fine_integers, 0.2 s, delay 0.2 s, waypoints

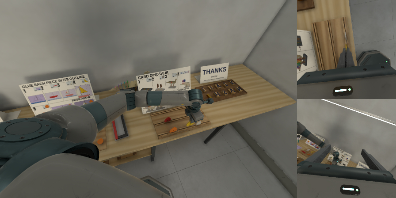R 397 -362 646, 50 86 -7, 85 -48 21, 128. L 598 -40 103, 18 -18 -97, -73 -69 -1, 2. Base. Head 27 49. Camera 124 32 776, 58 30 -76, 46 -89 0
39656,-36191,64578,-15907,-11530,-16756,12800,59812,-4006,10345,27822,-11978,3606,227,0,0,0,4778,8622

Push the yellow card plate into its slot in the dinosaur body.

39627,-36071,64617,-15913,-11552,-16758,12800,58861,3683,15173,29062,-9022,3661,28,28,36,-5,4706,8506
